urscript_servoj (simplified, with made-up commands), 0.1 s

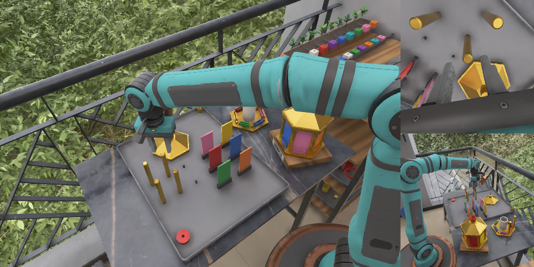R joints -39 7 100 0 73 70, 570 416 877, 0 -1 -100, 50 86 0, 38. Camera 5 480 1479, 67 -24 -71, -40 -91 -8
servoj([-0.6868, 0.1231, 1.7508, -0.0071, 1.2656, 1.2170])
rq_move(167)

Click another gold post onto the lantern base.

servoj([-0.6875, 0.1241, 1.7576, -0.0043, 1.2550, 1.2171])
